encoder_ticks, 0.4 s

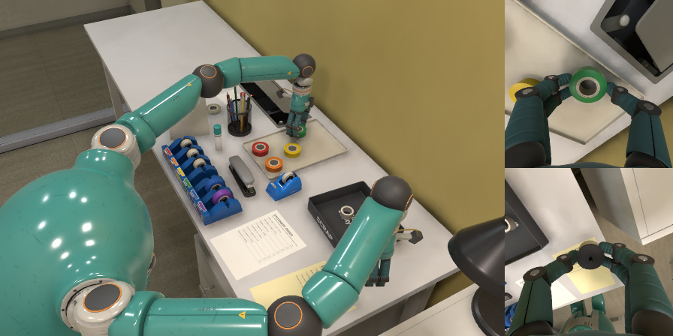R joints 128 54 -70 68 -84 103 -36, 634 -160 131, 0 1 -100, -16 -99 -1, 25, tips 0 -21 144, 12 21 146, -12 21 146. L joints 123 71 -99 41 -68 85 44, 653 482 25, 0 -1 -100, 65 76 -1, 46, tips 0 32 145, 12 -32 147, -12 -31 147. Torso joints 274. Base. Camera 273 -704 985, 14 72 -68, 98 -19 0
3510,2658,1251,2817,1097,3220,1634,25,0,-21,144,12,21,146,-12,21,146,3451,2855,918,2513,1276,3020,2552,46,0,32,145,12,-32,147,-12,-31,147,274,0,0,2048

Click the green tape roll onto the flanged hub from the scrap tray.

3510,2658,1251,2817,1097,3220,1634,11,0,20,119,12,-14,127,-12,-16,127,3502,2904,955,2601,1307,3063,2573,31,0,16,141,12,-19,144,-12,-18,144,274,0,0,2048
